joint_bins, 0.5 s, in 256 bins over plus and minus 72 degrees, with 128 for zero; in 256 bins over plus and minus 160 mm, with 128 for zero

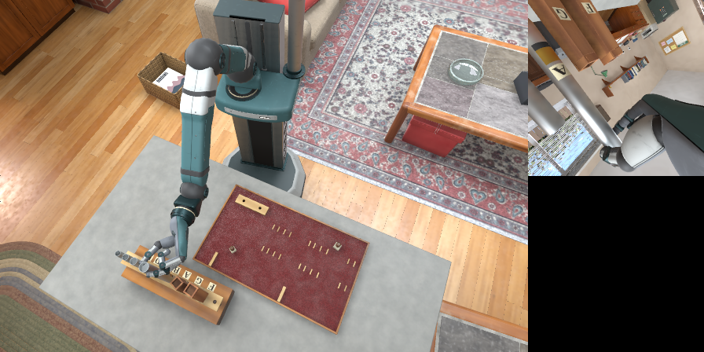R joints -1 37 101 -57 -99, 793 -24 367, 78 -58 22, 60 80 -2, 10, tips 16 30 124, 16 65 125, 7 45 62. Torso joints 700. Base. Camera 861 331 1154, -42 -15 -89, -24 97 -5

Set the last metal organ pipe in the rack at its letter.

128 133 128 128 132 0 128 128 128 128 128 128 128 128 128 128 128 128 128
